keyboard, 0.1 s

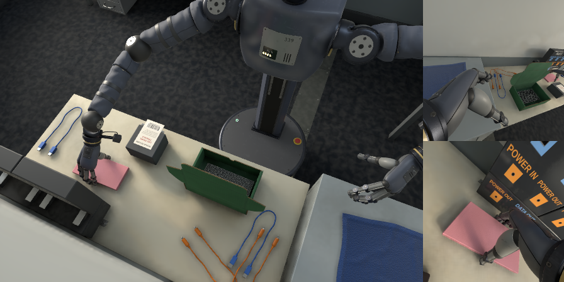R -471 1067 420, 0 100 0, -37 0 -93, 96, tips 15 -9 124, 21 105 125, 4 104 126, -13 103 122, -28 99 105. L 370 781 282, -68 67 30, 40 0 92, 96, tips 15 12 123, 21 -106 124, 4 -106 125, -12 -107 122, -28 -104 102. Base. Camera 1082, -3 89 45, 100 4 0

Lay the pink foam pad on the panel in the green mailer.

R> d1 r12 x15
